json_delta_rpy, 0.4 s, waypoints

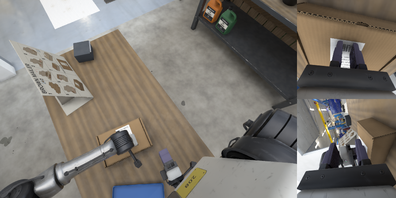R 150 -83 969, 93 -32 -17, -17 6 -98, 40. L 295 12 898, 0 0 -100, 32 95 0, 20. Base. Head -43 69. Camera 201 -38 1616, 27 -25 -93, -68 -73 0

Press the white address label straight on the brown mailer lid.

{"right": {"position": {"x": 0.5, "y": -0.1, "z": -0.2}, "rotation": {"roll": 0.3, "pitch": 0.2, "yaw": 0.2}}, "left": {"position": {"x": -0.2, "y": -0.4, "z": -10.9}, "rotation": {"roll": -0.1, "pitch": 0.1, "yaw": -0.7}}, "base": {"forward": 0.2, "left": -0.1, "turn_left": 0.0}}
